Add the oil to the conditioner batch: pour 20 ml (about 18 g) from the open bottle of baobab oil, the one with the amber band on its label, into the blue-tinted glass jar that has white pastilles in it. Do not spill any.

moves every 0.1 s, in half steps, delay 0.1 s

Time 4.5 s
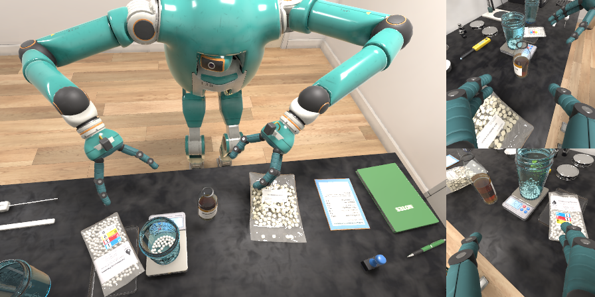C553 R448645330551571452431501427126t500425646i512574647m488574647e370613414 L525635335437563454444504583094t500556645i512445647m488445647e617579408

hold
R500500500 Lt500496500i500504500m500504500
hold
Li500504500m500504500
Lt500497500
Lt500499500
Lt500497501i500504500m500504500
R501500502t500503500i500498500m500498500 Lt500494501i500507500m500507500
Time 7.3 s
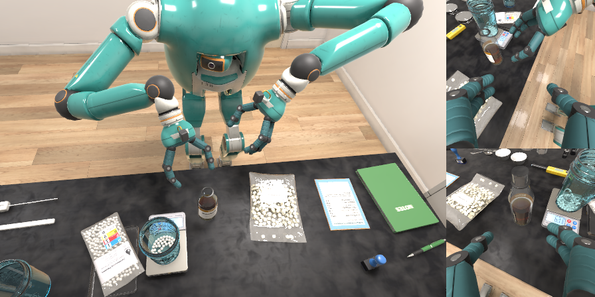C553 R489646335537572442415500447088t500446646i512551647m488551647e400631383 L521630359440573467452499588088t500553646i512448647m488448647e618568414

R533532439t500506500i500496500m500496500
R533528441t500503500i500495500m500495500
R530520452t500507500
R522512467498500501500t500502500i500495500m500495500
R512504479t500502500
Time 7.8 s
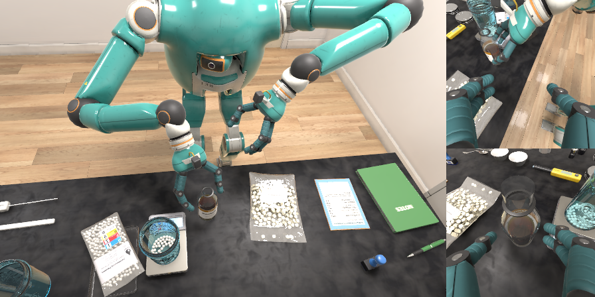C553 R497652322536573442415500447075t500453646i512545647m488545647e409634379 L521630359440573467452500588088t500553646i512448647m488448647e618568414

R506502490t500502500
Rt500503500
Rt500500499i500499500m500499500
Rt500505500i500495500m500495500
Rt500503500i500497500m500497500
Rt500511500i500489500m500489500
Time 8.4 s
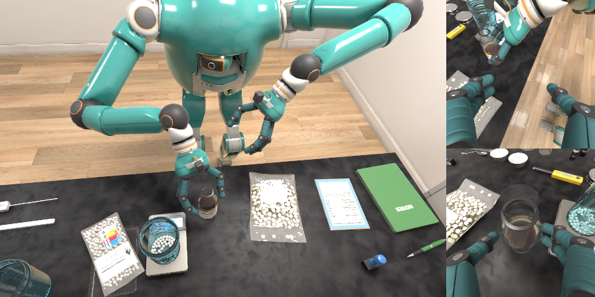C553 R498652320536572441415500447066t500457646i512540647m488540647e410634378 L521630359440573467452499588088t500553646i512448647m488448647e618568414

Rt500512500i500488500m500488500
Rt500512500i500488500m500488500
Rt500510500i500495500m500495500
Rt500504499i500497499m500497499
R500500500t500511497i500491498m500491498
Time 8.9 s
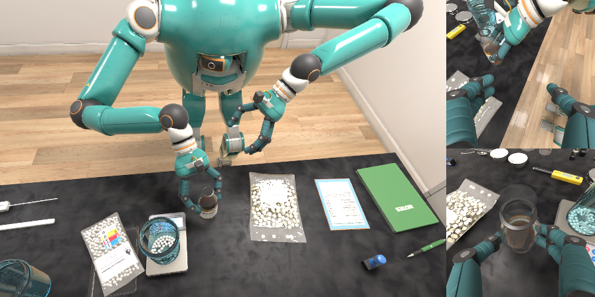C553 R498652321537572441415500447048t500467646i512532647m488532647e410634378 L521630359440573467452499588088t500553646i512448647m488448647e618568414

Rt500517495i500486496m500486496
Rt500518495i500486496m500486496
Rt500518495i500485496m500484496
Rm500485497
hold
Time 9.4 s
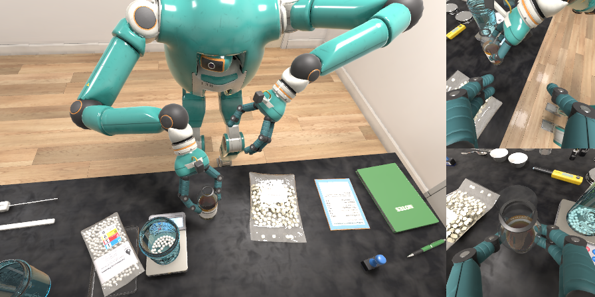C553 R498652320536572441415500447046t500467645i512530646m488531646e410634378 L521630359440573467452499588088t500553646i512448647m488448647e618568414

hold
R500488500
R500472500502500499500
R499450498507502496500
R498436496514506493500
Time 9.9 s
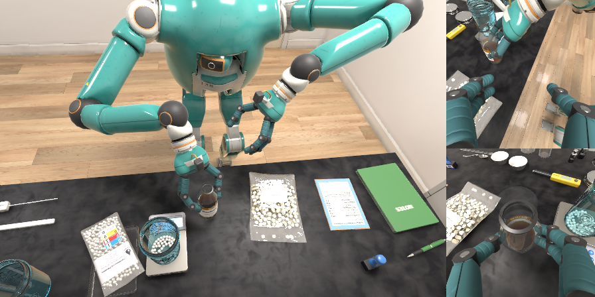C553 R498647320537573443415502448046t500467645i512530646m488531647e410631376 L521630359440573467452499588088t500553646i512448647m488448647e618568414

R497436495521510488500
R496446493526514485500
R496456493530514483500
R494464492530514483500
R494472492530514483500
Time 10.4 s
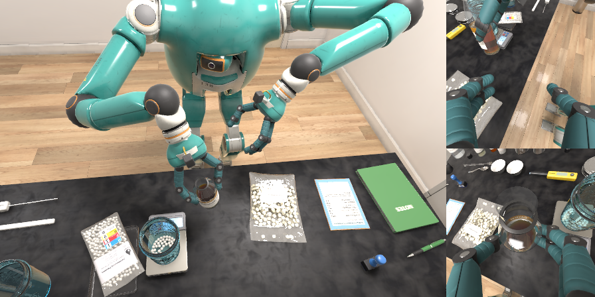C553 R497633319542580457411525461046t500467645i512530646m488531647e414624371 L521630359440573467452499588088t500553646i512448647m488448647e618568414

R493476490530514485500
R493478490530514485500
R492482488530516483500
R492486488530516483500
R489488487530514483500
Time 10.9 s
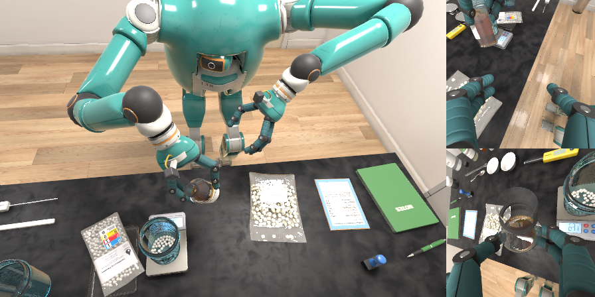C553 R495628317549583474413547484046t500468645i512530646m488531647e417622369 L521630359440573467452499588088t500553646i512448647m488448647e618568414

R488490486530514483500e512502496
R487492487530514483500
R487494487530514483500
R486496485530514483500
R486498485530514483500
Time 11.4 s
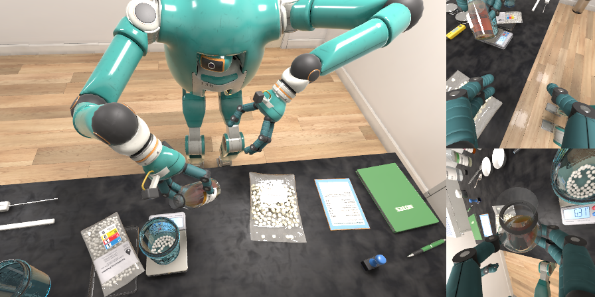C553 R492626313560579490421561510046t500468645i512530646m488531647e419622368 L521630359440573467452500588088t500553646i512448647m488448647e618568414

R486500485528514484500
R487502487523512488500
R488502488518510491500
R492500493512506492500
R496500496509504496500
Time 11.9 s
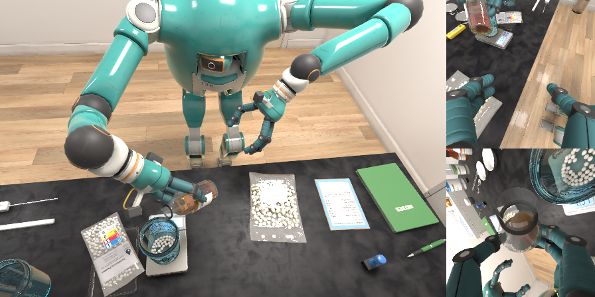C553 R489626310568573499430565530046t500468645i512530646m488531647e420622368 L521630359440573467452499588088t500553646i512448647m488448647e618568414

hold
hold
R500500500
hold
R500500500501500497500
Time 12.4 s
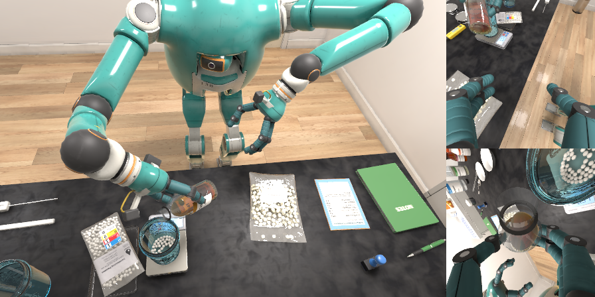C553 R489626310568573500431565532046t500468645i512530646m488531647e420621368 L521630359440573467452499588088t500553646i512448647m488448647e618568414

R499498498505500493500
R501496497510500488500
R501496497512500488500
R501496497513500487500
R501494497513500487500
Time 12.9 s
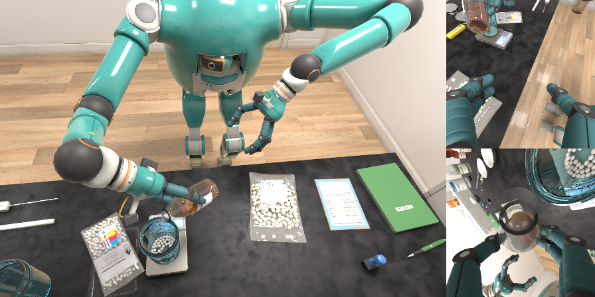C553 R489626309575566506437568538046t500468645i512530646m488531647e422622368 L521630359440573467452499588088t500553646i512448647m488448647e618568414

R501492497512500488500
R501492497511500490500
R500492500509500491500
R500492500509500491500
R499492498507500492500
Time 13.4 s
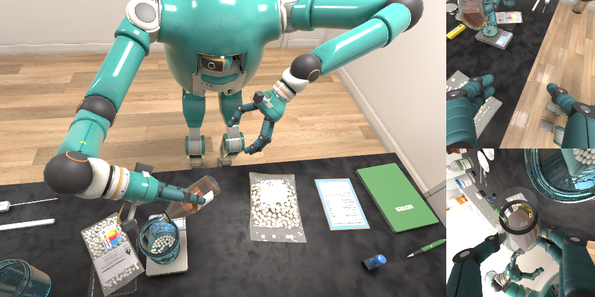C553 R489623309581557512444570544046t500468645i512530646m488531647e424622367 L521630359440573467452499588088t500553646i512448647m488448647e618568414

R499492498506500495500
R500494500504500496500
R500496500503500496500
hold
R500500500502500499500
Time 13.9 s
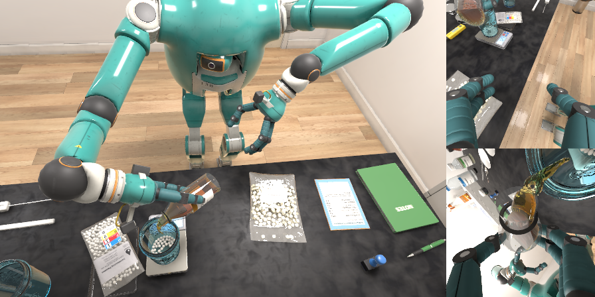C553 R489622309583553514447570547046t500468645i512530646m488531647e424621367 L521630359440573467452499588088t500553646i512448647m488448647e618568414

hold
hold
hold
hold
hold
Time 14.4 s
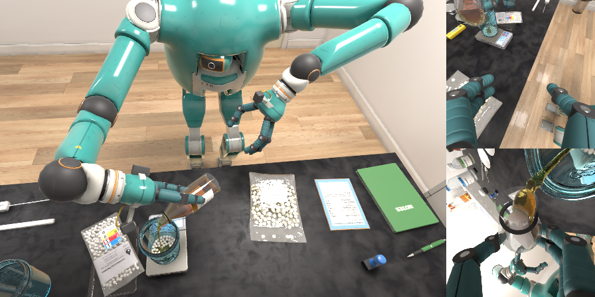C553 R489622309583553515447570547046t500468645i512530646m488531647e424621367 L521630359440573467452499588088t500553646i512448647m488448647e618568414

hold
hold
hold
hold
hold
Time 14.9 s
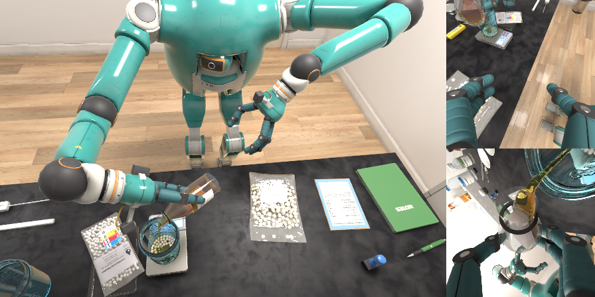C553 R489622309583553515447570547046t500468645i512530646m488531647e424621367 L521630359440573467452499588088t500553646i512448647m488448647e618568414

hold
hold
hold
hold
hold
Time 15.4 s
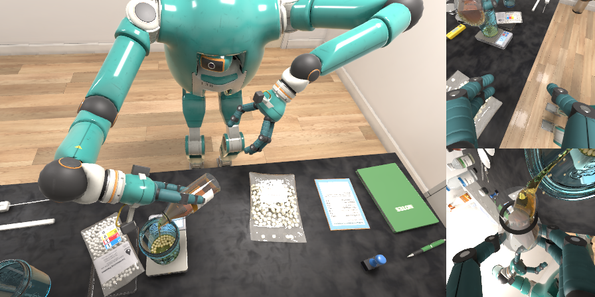C553 R489622309583553515447570547046t500468645i512530646m488531647e424621367 L521630359440573467452499588088t500553646i512448647m488448647e618568414

hold
hold
hold
hold
hold
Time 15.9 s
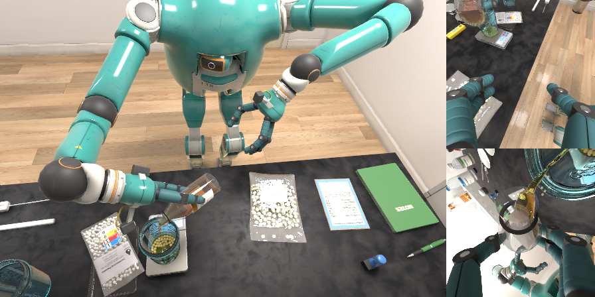C553 R489622309583553515447570547046t500468645i512530646m488531647e424621367 L521630359440573467452499588088t500553646i512448647m488448647e618568414

hold
hold
R500500500498500501500
R501504502494500505500
R501508502489500510500
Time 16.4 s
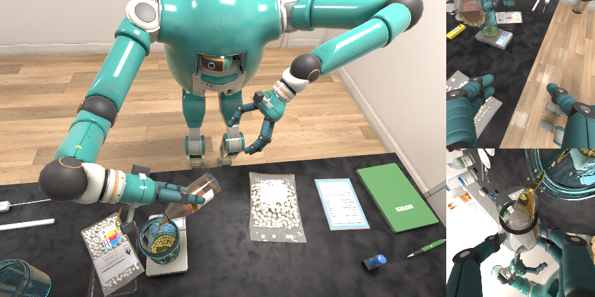C553 R489623309583555514446570546046t500468645i512530646m488531647e424621367 L521630359440573467452499588088t500553646i512448647m488448647e618568414

R500510500488500512500
R500510500488500512500
R500508500489500510500
R498506501493500508500
R498502501496500504500
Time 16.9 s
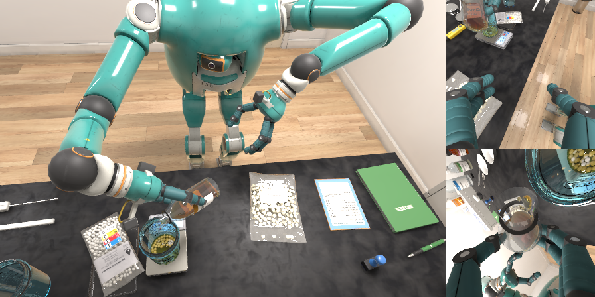C553 R489625309577564508439569539046t500468645i512530646m488531647e422622367 L521630359440573467452499588088t500553646i512448647m488448647e618568414

hold
hold
hold
hold
hold
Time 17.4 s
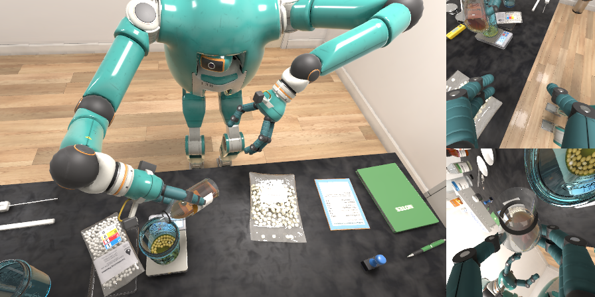C553 R489625309576564507438569539046t500468645i512530646m488531647e422622367 L521630359440573467452499588088t500553646i512448647m488448647e618568414

hold
hold
hold
R500500500497500504500
R500502500493500508500e503504501
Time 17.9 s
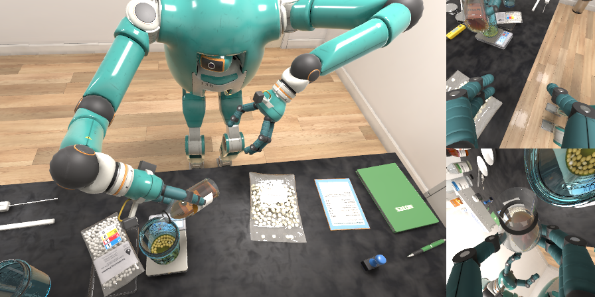C553 R489626309576565507438568538046t500468645i512530646m488531647e422621367 L521630359440573467452499588088t500553646i512448647m488448647e618568414

R501504502485500514500
R504506504478498520500
R509502509474494520500
R513498513472488516500
R514498515472486516500
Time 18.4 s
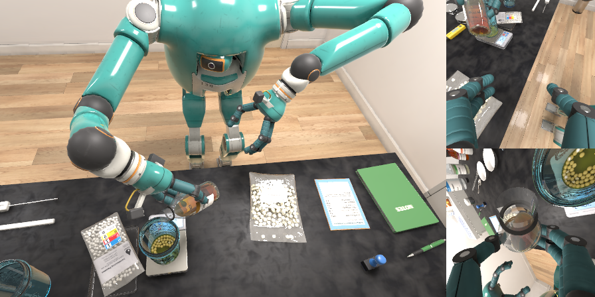C553 R491627311565576496426564521046t500468645i512530646m488531647e421622368 L521630359440573467452499588088t500553646i512448647m488448647e618568414

R514498515472486516500
R513500518472486516500
R512502516472486516500
R512504514471486514500
R512504514471486514500
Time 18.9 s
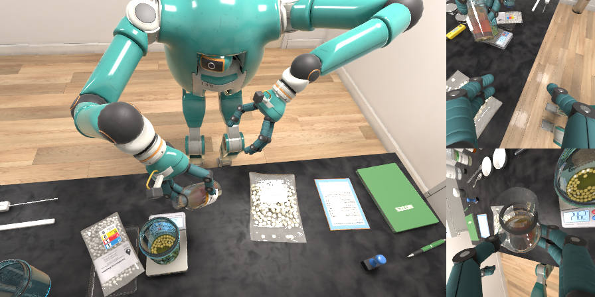C553 R494627314554582482416555495046t500468645i512530646m488531647e419622368 L521630359440573467452499588088t500553646i512448647m488448647e618568414

R510506515472486516500
R509508513472486516500
R508512512472486516500
R508514512472488516500
R505518511471488514500
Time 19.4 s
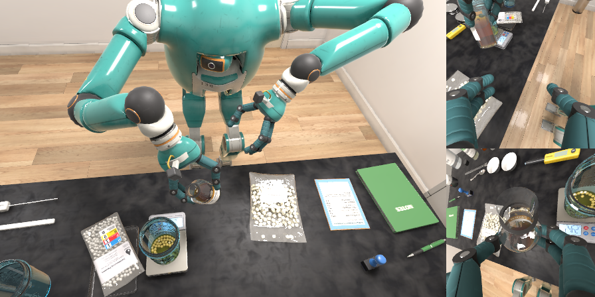C553 R496630317545583466411537472046t500468645i512530646m488531647e416622370 L521630359440573467452499588088t500553646i512448647m488448647e618568414

R505522511471486514500
R505524511472486516500e492516511
R504528509472486516500
R504534507472486516500
R502540508474488515500 L500500500
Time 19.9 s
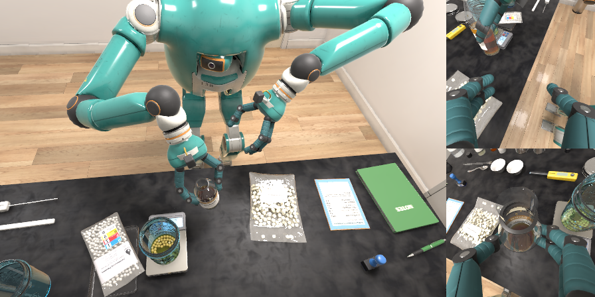C553 R497638319539577450413514454046t500468645i512530646m488531647e413626373 L521630359440573467452499588088t500553646i512448647m488448647e618568414

R502544508477490512500
R503550505480490510500
R502548504489494505500
R501542502495498503500
R501528502
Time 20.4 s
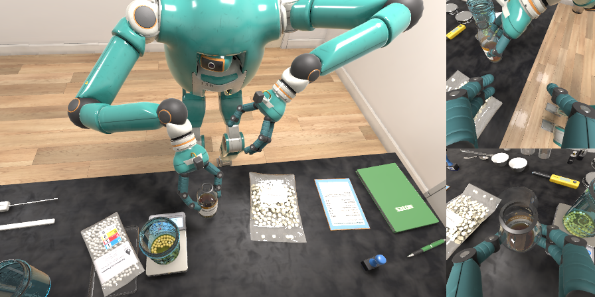C553 R498650320537572441415500447046t500468645i512530646m488531647e410632377 L521630359440573467452499588088t500553646i512448647m488448647e618568414

R501518502
hold
R500502500
hold
hold
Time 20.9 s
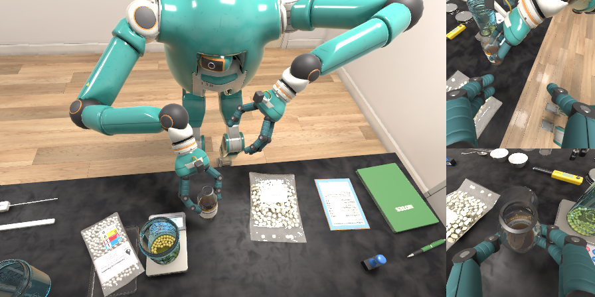C553 R498652321537572441415500447046t500468645i512530646m488531647e410634378 L521630359440573467452499588088t500553646i512448647m488448647e618568414

Rt500509498i500493499m500492499
Rt500501500i500499500m500499500
Rt500499500i500502500m500502500
Rt500498500i500503500m500503500
Rt500497500i500504500m500504500
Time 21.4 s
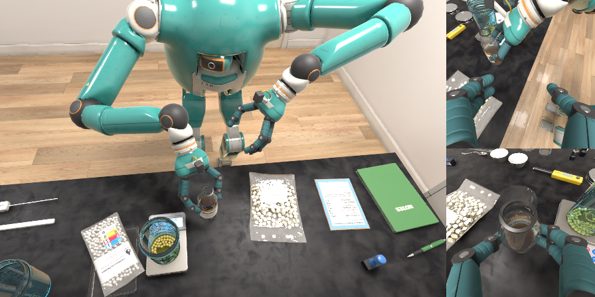C553 R498652321537572441415500447051t500465646i512533647m488533647e410634378 L521630359440573467452499588088t500553646i512448647m488448647e618568414

Rt500492500i500508500m500508500
hold
Rt500495500
hold
hold
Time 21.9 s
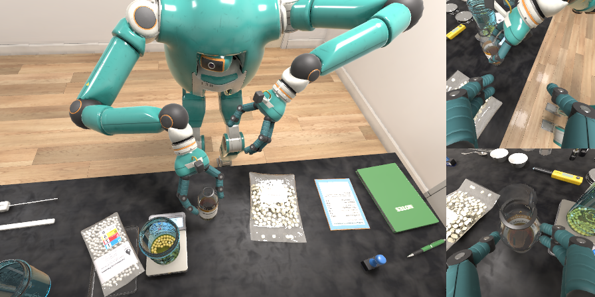C553 R498652321537572441415500447065t500458646i512540647m488540647e410634378 L521630359440573467452499588088t500553646i512448647m488448647e618568414

R496498504t500497500i500503500m500503500
R489494514
R481486529t500495500i500505500m500505500
R469474546i500504500
R462460554t500495500i500506500m500506500
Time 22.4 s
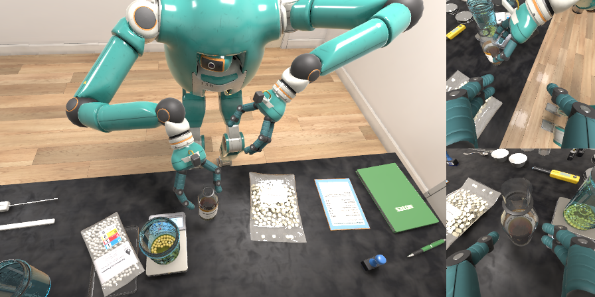C553 R494649327537572441415500447074t500454646i512545647m488545647e405632380 L521630359440573467452499588088t500553646i512448647m488448647e618568414

R464446553
R467438545t500495500i500506500m500506500
R471434537
R479440526t500495500i500505500m500505500
R487454513t500496500
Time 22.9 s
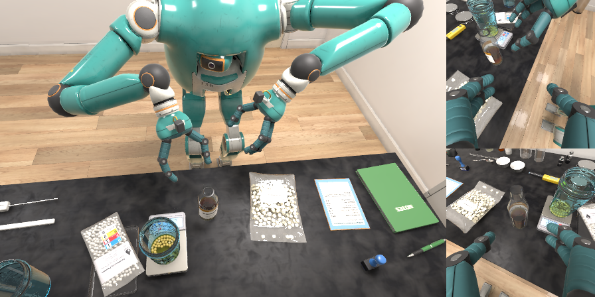C553 R485633338537572441415499447087t500448646i512552647m488552647e397623381 L521630359440573467452499588088t500553646i512448647m488448647e618568414

R494474505
R498490501
hold
R500500500
hold
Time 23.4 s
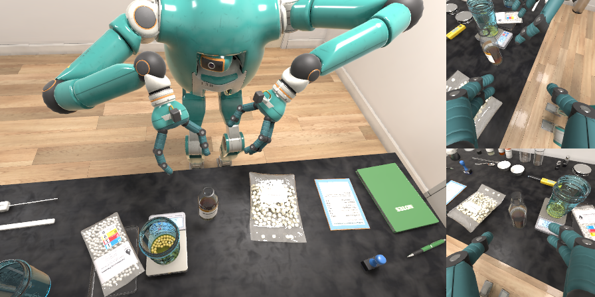C553 R484630339536572441415500447092t500445646i512554647m488554647e397621381 L521630359440573467452499588088t500553646i512448647m488448647e618568414

hold
hold
hold
hold
hold
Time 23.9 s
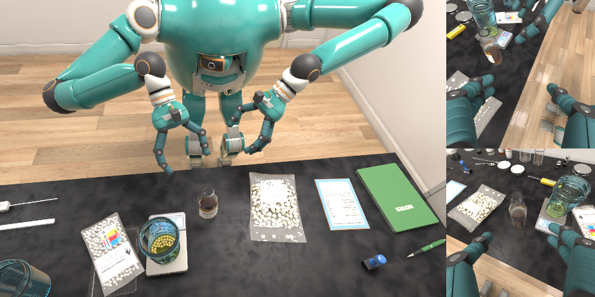C553 R484630339536572441415500447092t500445646i512554647m488554647e397621381 L521630359440573467452499588088t500553646i512448647m488448647e618568414

hold
hold
hold
hold
hold
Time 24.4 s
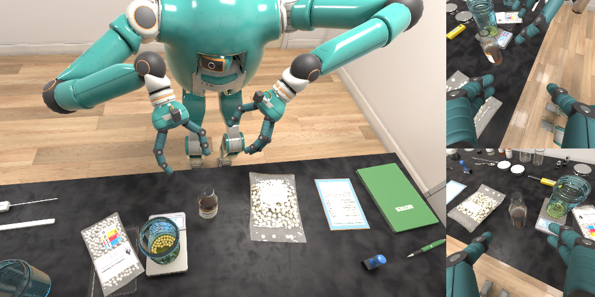C553 R484630339536572441415500447092t500445646i512554647m488554647e397621381 L521630359440573467452499588088t500553646i512448647m488448647e618568414

hold
hold
hold
hold
hold
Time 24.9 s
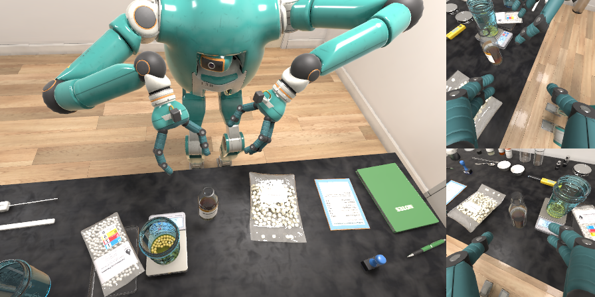C553 R484630339536572441415500447092t500445646i512554647m488554647e397621381 L521630359440573467452499588088t500553646i512448647m488448647e618568414

done
